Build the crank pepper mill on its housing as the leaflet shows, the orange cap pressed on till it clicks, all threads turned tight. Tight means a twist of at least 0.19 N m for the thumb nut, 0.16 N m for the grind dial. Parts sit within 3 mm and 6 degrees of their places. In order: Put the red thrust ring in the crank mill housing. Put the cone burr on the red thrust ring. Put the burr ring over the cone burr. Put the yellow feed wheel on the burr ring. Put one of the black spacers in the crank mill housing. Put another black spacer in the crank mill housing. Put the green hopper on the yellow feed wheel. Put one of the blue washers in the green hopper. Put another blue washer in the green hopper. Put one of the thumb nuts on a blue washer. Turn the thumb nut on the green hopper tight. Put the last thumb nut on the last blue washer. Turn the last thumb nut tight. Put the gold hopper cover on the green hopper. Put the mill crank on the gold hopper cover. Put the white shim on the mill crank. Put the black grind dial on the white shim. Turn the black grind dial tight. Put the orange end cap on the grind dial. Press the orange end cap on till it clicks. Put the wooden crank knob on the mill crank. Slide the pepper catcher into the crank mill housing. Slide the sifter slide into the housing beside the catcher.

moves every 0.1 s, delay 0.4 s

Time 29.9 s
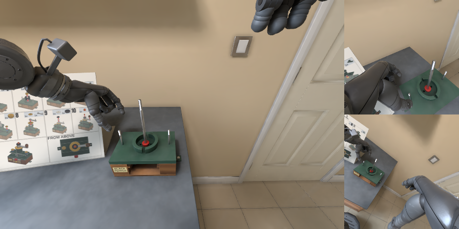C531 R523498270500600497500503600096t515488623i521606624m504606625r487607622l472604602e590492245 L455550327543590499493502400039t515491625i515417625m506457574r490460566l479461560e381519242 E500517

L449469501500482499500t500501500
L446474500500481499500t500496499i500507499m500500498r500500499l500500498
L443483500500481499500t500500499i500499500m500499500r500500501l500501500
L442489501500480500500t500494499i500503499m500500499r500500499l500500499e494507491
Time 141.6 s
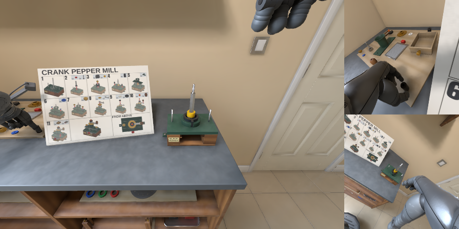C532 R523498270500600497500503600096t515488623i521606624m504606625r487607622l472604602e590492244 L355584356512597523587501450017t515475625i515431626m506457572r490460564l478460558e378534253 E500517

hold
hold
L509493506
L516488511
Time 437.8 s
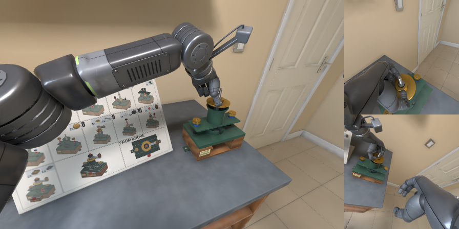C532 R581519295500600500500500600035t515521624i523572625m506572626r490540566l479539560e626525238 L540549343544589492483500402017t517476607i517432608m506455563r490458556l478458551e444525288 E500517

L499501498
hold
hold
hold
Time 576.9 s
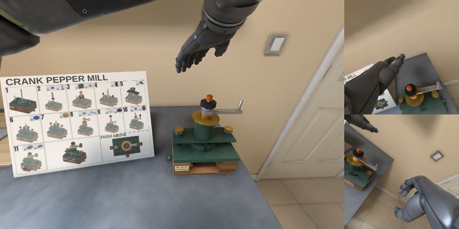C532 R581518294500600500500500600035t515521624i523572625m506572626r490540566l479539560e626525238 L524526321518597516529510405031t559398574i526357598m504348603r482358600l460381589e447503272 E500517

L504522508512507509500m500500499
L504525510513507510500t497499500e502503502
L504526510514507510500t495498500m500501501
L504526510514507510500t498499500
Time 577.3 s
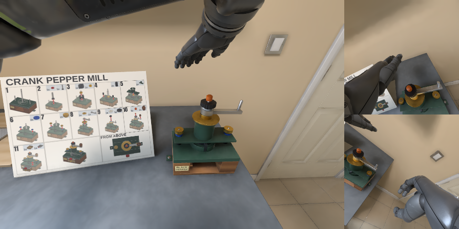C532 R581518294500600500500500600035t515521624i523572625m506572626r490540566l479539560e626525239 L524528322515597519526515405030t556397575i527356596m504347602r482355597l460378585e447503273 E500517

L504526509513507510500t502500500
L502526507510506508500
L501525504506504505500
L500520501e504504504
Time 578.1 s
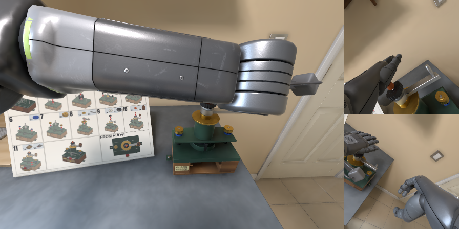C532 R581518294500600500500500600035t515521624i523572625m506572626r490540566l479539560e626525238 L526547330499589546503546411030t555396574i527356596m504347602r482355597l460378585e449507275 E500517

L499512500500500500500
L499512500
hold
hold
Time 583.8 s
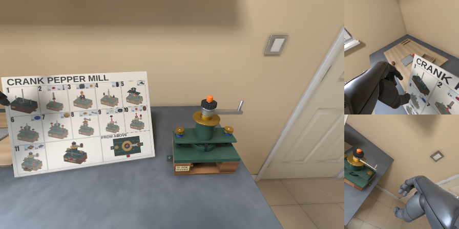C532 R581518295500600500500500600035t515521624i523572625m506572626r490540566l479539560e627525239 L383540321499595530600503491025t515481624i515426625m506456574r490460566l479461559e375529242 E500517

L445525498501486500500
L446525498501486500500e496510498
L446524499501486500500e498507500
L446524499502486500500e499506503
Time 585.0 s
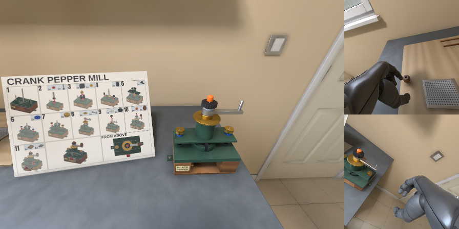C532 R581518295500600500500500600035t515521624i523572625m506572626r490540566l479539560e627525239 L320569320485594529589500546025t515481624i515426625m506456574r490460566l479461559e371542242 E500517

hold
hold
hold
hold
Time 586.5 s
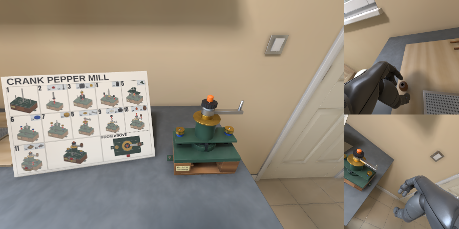C532 R581518295500600500500500600035t515521624i523572625m506572626r490540566l479539560e627525238 L312576321483594529585500553025t515481624i515426625m506456574r490460566l479461559e373544248 E500517

L500509498
L501504499
hold
hold
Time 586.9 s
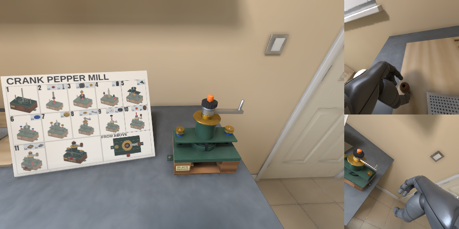C532 R581518294500600500500500600035t515521624i523572625m506572626r490540566l479539560e627525239 L310581318483594529585499553025t515481624i515426625m506456574r490460566l479461559e371545245 E500517

hold
Lt500495500i500504500
hold
Li500504500
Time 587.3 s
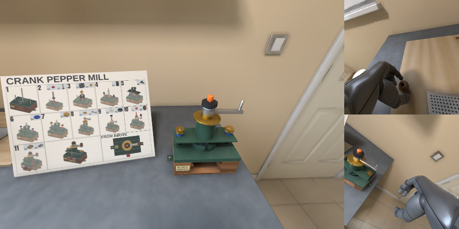C532 R581518294500600500500500600035t515521624i523572625m506572626r490540566l479539560e627525238 L309583318482594529585500553025t515481624i515426625m506456574r490460566l479461559e371546244 E500517

Lt500496500i500504500
Lt500497500i500504500
Lt500497500i500504500
Lt500496500i500504500
Lt500499500i500501500
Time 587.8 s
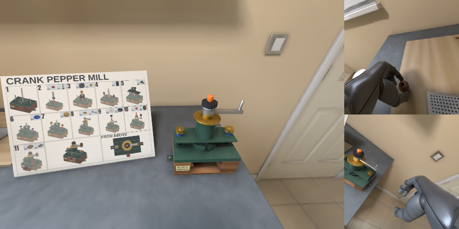C532 R581518294500600500500500600035t515521624i523572625m506572626r490540566l479539560e627525238 L309583318482594529585500553018t515476624i515429625m506456574r490460566l479461559e371546244 E500517

Lt500495499i501505499m500500499r500500499l500500499
L501499499t500491498i501509498m500500497r500500497l500500497
L501495499t500489497i501511497
L502489499t501488497i501512497m500500497r500500497
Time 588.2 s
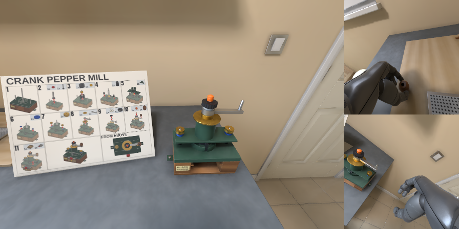C532 R581518294500600500500500600035t515521624i523572625m506572626r490540566l479539560e627525238 L309583318482594529585500553014t515474625i515432626m506456574r490460566l479461559e371546244 E500517

L509480499501503500500m500500497r500500497l501499498
L522473499500507500500m500500497l501499498
L536469499500511500500m500500497r500500497l501499498
L547468500500514500500m500500497r500500497l500500498
L552470500500516500500e495496481
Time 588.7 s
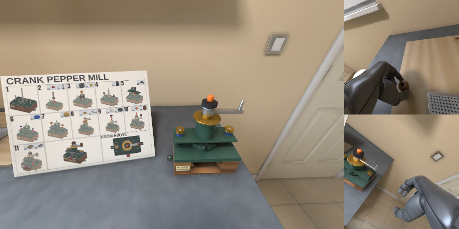C532 R581518294500600500500500600035t515521624i523572625m506572626r490540566l479539560e627525238 L309582318482594529585500553013t515472624i515434625m506456571r490460563l479460557e371546244 E500517

L554470500500517500500m500500497r500499497l500500498
L555470500500518500500
L554470500500518500500t500489497m500500497l500499498
L554471501499517499500
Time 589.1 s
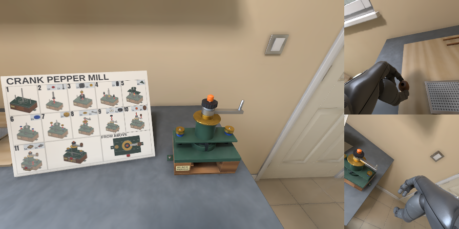C532 R581518294500600500500500600035t515521624i523572625m506572626r490540566l479539560e627525239 L324570318486594532592500539013t515472624i515434625m506456567r490460559l479459554e368545236 E500517

L555470501499517499500m500499498r499499499
L555470501500517499500e504486502
L554470500500518500500
L554470500500517500500r500498499
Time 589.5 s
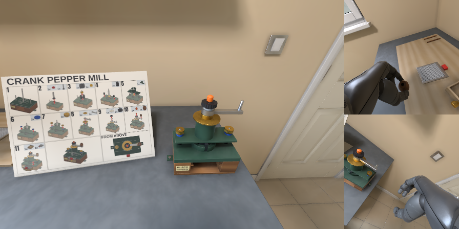C532 R581518295500600500500500600035t515521624i523572625m506572626r490540566l479539560e627525239 L345559319494594534599501516013t515472624i515434625m507456564r490459557l479459552e368543233 E500517

L554470500500518499500
L554470501500517499500
L554470501500517499500e511477509
L554470501500517500500e513475509
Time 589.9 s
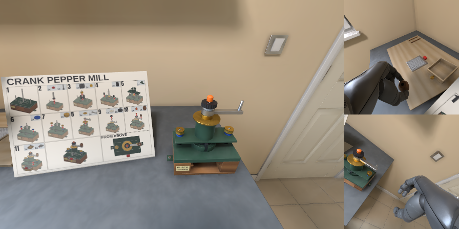C532 R581518295500600500500500600035t515521624i523572625m506572626r490540566l479539560e627525239 L364549319501594535600501496013t515472624i515434625m507455562r490459556l478459551e369539234 E500517

L553469500500517500500
L554470501500518500500
L553470501500518500500
L553472501500517499500e519477512
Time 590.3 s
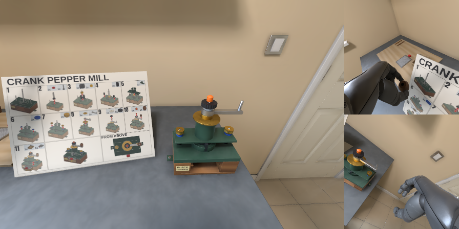C532 R581518295500600500500500600035t515521624i523572625m506572626r490540566l479539560e627525239 L386538320509594533596500472013t515472624i515434625m507455562r490457556l478459551e372532238 E500517

L554474501500517499500e521476512
L557478501500518500500e521478513
L558482501500519500500e521482515
L559489501500519500500e520486515
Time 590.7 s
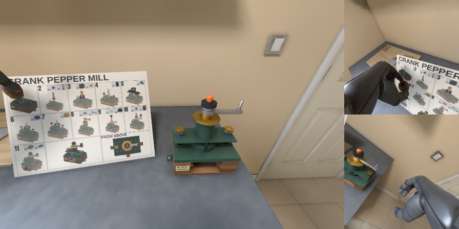C532 R581518295500600500500500600035t515521624i523572625m506572626r490540566l479539560e626525239 L410525320517594529585501448013t515472624i515434625m507455562r490457556l478459551e380521243 E500517

L560495501500519499500e520489516
L559499501500519499500e520491517
L559501501500519499500e520493518
L559503501500519500500e522493519
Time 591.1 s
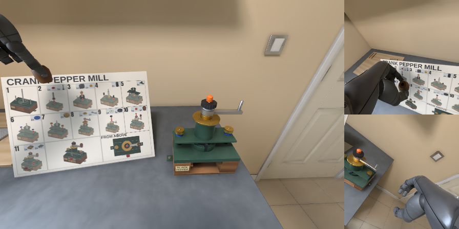C532 R581518295500600500500500600035t515521624i523572625m506572626r490540566l479539560e626525239 L430517321523594525572500431013t515472624i515434625m507455562r490457556l478459551e386514248 E500517

L560503501501520500500e524494520
L560504502501520499500e526495520
L560504502500519499500
L560504502500519499500
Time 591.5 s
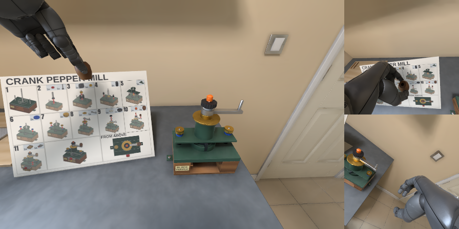C532 R581518294500600500500500600035t515521624i523572625m506572626r490540566l479539560e626525238 L454516321529594517552500414013t515472624i515434625m507455562r490457556l478459551e395510254 E500517

L559503501500519499500
L559503501500519499500e534499521
L560503501500519500500e537499519
L560503501501519500500e540501518
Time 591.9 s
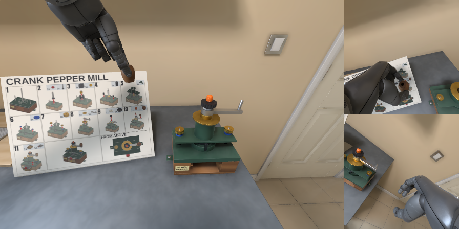C532 R581518294500600500500500600035t515521624i523572625m506572626r490540566l479539560e626525238 L478518322533594509527500404013t515472624i515434625m507455562r490457556l478459551e405508262 E500517

L560504502501520499500e542505519
L559504502500519499500
L559503502500519499500
L559503501500519499500
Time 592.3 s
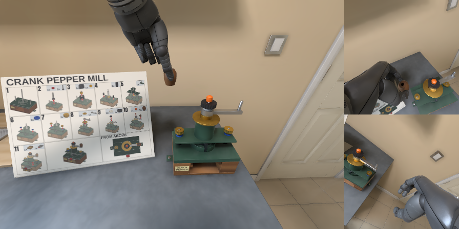C532 R581519295500600500500500600035t515521624i523572625m506572626r490540566l479539560e626525239 L505521323534594499498500400013t515472624i515434625m507455562r490457556l478459551e423508273 E500517

L558503501501518499500e554509508
L549506500501515499500e545504501
L533512500501511500500e529504500
L515511500e512504501
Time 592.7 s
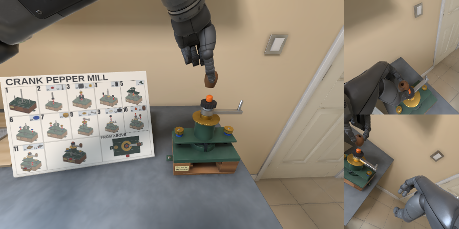C532 R581518294500600500500500600035t515521624i523572625m506572626r490540566l479539560e626525238 L527522323533594491475499403013t515472624i515434625m507455562r490457556l478459551e437509277 E500517

L504507499500502499500
hold
hold
L499498499
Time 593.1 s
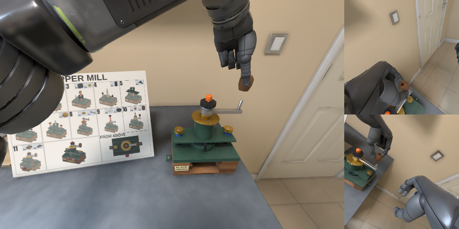C532 R581518294500600500500500600035t515521624i523572625m506572626r490540566l479539560e625525238 L547526324530594484453500412013t515472624i515434625m507455562r490457556l478459551e455513279 E500517

hold
hold
L498501499
L497503500t499489497
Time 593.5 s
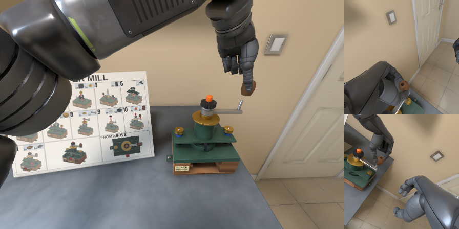C532 R581518294500600500500500600035t515521624i523572625m506572626r490540566l479539560e626525238 L548527324530594484453500412013t515472624i515434625m507455562r490457556l478459551e455513280 E500517

L496504500501500499500
L497504500
L497504500
L497504501
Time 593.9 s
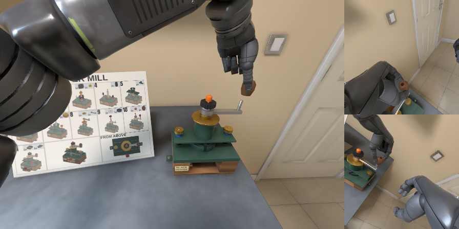C532 R581518294500600500500500600035t515521624i523572625m506572626r490540566l479539560e626525238 L548528324530594484453500412013t515472624i515434625m507455562r490457556l478459551e454513280 E500517

L497503500
L498503499501500500500
L499503498
L499503499
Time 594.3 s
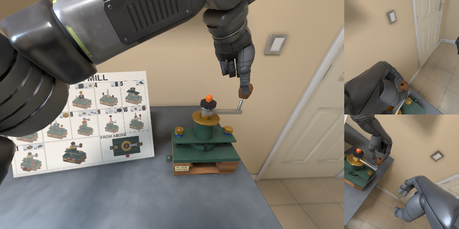C532 R581518294500600500500500600035t515521624i523572625m506572626r490540566l479539560e626525238 L547529325531594485453501412013t514472624i515434625m507455562r490457556l478459551e453514281 E500517

L499503499
L499503499
hold
L499499499
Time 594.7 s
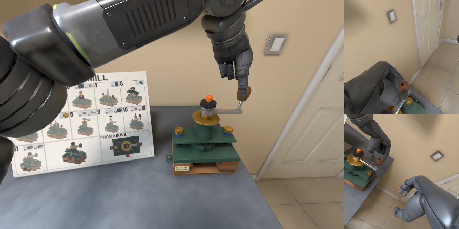C532 R581518294500600500500500600035t515521624i523572625m506572626r490540566l479539560e626525238 L547531325531594485453502412013t514472624i515434625m507455562r490457556l478459551e451515281 E500517

hold
hold
hold
hold
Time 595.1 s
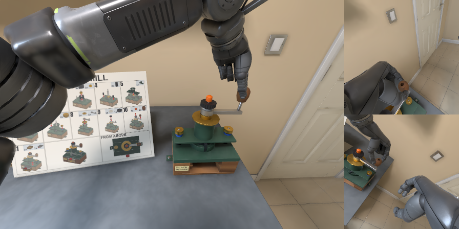C532 R581518294500600500500500600035t515521624i523572625m506572626r490540566l479539560e626525238 L547532325531594485453502412013t514472624i515434625m507455562r490457556l478459551e451515282 E500517

hold
L499507498t501489497
L499515497
L498519497
L498514497
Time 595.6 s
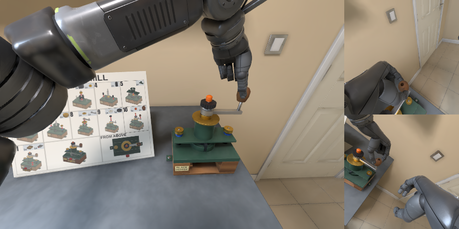C532 R581518294500600500500500600035t515521624i523572625m506572626r490540566l479539560e626525238 L547532325531594485453502412013t514472624i515434625m507455562r490457556l478459551e451515282 E500517

L498508497
hold
hold
hold
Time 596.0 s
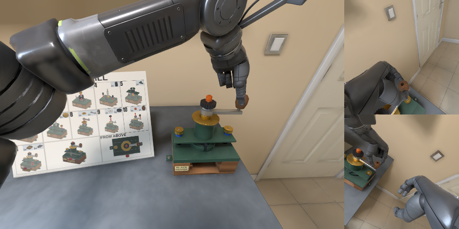C532 R581518294500600500500500600035t515521624i523572625m506572626r490540566l479539560e626525238 L547537324531594485453502412013t515472624i515433625m507455562r490457556l478459551e449517283 E500517

Lt500492498i501509498
Lt500497499i500503499
Lt500501500i500499500
Lt500501500i500499500
Lt500502500i500499500
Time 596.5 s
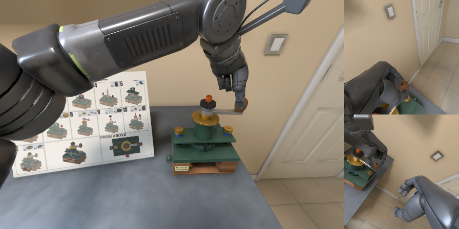C532 R581518294500600500500500600035t515521624i523572625m506572626r490540566l479539560e626525238 L547539324531594485453502412013t515472624i515433625m507455562r490457556l478459551e448518283 E500517

Lt500503500i500498500
Lt500506500i500494500m500501502r500501501l500501501
Lt500506500m500501506r500501502l501502503
Li501497500m500501508r500502506l500502505
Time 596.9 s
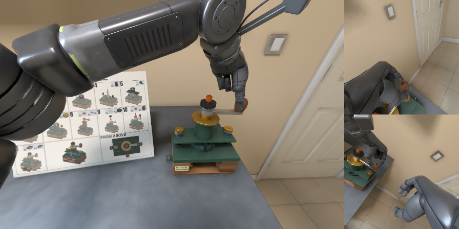C532 R581518294500600500500500600035t515521624i523572625m506572626r490540566l479539560e626525238 L547539324531594485453502412015t515473624i515431625m507455562r490457556l478459551e448518283 E500517

Lm500501507r500501504l500501503
L499498499m500500506r500503504l500500502
L496492500r500502503l501500502
L493487502r500501503
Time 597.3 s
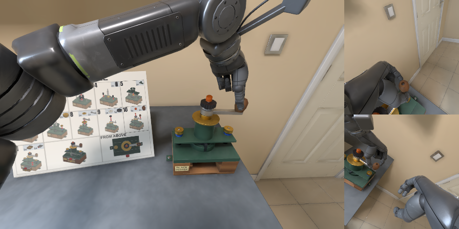C532 R581518294500600500500500600035t515521624i523572625m506572626r490540566l479539560e626525238 L547539324531594485453502412022t515478624i515426625m507456565r490458557l478460552e448518283 E500517

L486485506r500500502
L483488507m500500501r500500502l500500502
L486492506r500500502
Lr500499501l500500502
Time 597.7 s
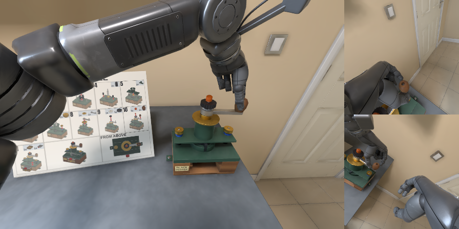C532 R581518294500600500500500600035t515521624i523572625m506572626r490540566l479539560e626525238 L546538324531594485453502412024t515480624i515426625m507457573r490461562l478461556e448517283 E500517

Lr500499501
hold
hold
hold
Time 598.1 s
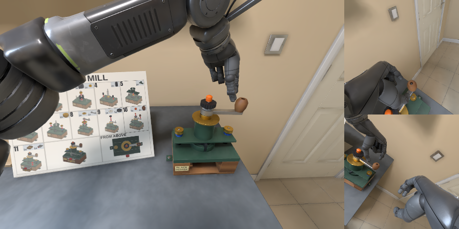C532 R581518294500600500500500600035t515521624i523572625m506572626r490540566l479539560e626525238 L541534327531594485453502412024t515480624i515426625m507457574r490461565l478461558e446517283 E500517

hold
L497499498
hold
hold
hold
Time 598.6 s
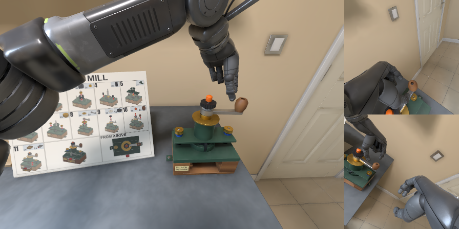C532 R581518294500600500500500600035t515521624i523572625m506572626r490540566l479539560e626525238 L541534327531594485453502412024t515480624i515426625m507457574r490460566l478461559e446517283 E500517

Lt500501500i500499500
Lt500506501i501492501m499500508
Lt500517502i503482502m498492528
L498499499t500526500i505477500m499465546
Lt500526498i506480498m500443541
Li506485497m501453523
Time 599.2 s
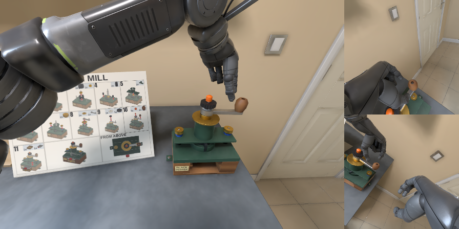C532 R581518294500600500500500600035t515521624i523572625m506572626r490540566l479539560e626525238 L541534327531594485453502412025t515480624i516425625m506457575r490460566l478461559e445517283 E500517

Lm502470504
Lm501486499
hold
L499496499t500496501i500504501m500506500
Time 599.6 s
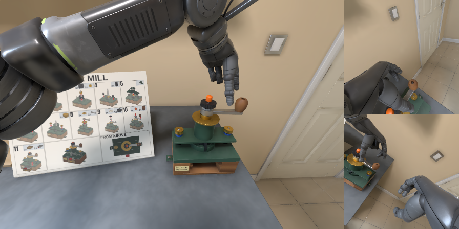C532 R581518294500600500500500600035t515521624i523572625m506572626r490540566l479539560e626525238 L541534327531594485453502412085t515508624i521400626m505415625r490460566l478461559e445517283 E500517

L499488499t500491501i500510501m500513500
L499482498t500487501i500512501
L499480498t500487500i500512500m500512500e508492494
L499484498t500488500i500512500m500512500e507492494
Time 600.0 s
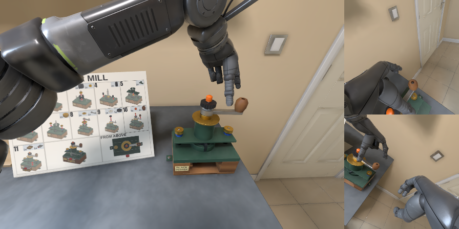C532 R581518294500600500500500600035t515521624i523572625m506572626r490540566l479539560e626525238 L541534327531594485453502412096t515512623i524394624m506394625r490460566l478461559e445517283 E500517

L498490499t500488500i500512500m500512500
Lt500486500i500512500m500512500
Lt500488500i500512500m500512500
L499499499t500490500i500512500m500512500
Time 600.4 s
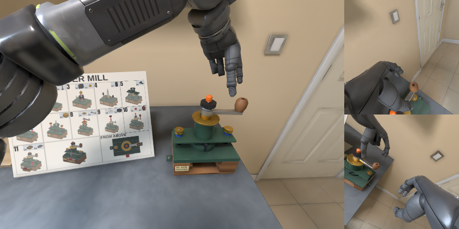C532 R581518294500600500500500600035t515521624i523572625m506572626r490540566l479539560e626525238 L541527327531594485453502412069t515496624i524411625m506413625r490460566l478461559e448514281 E500517

Lt500491500i500512500m500510500
Lt500491500i500506500m500505500 B500502500
Lt500497500i500505500m500503500 B500509500
Lt500497500 B500520501
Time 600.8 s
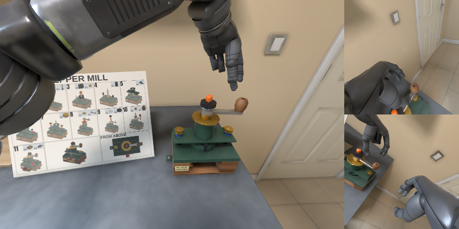C532 R581518294500600500500500600035t515521624i523572625m506572626r490540566l479539560e626525238 L541527327531594485453502412043t515482624i524424626m506426625r490460566l478461559e448514281 E500517

B499532502
Lt500493499i499504499m500504499r500500498l500500499 B499543502
Lt500499500i500501500m500501500r499500500l501500500 B499552502
L498498498500500499500t500499500r500500501 B499559502
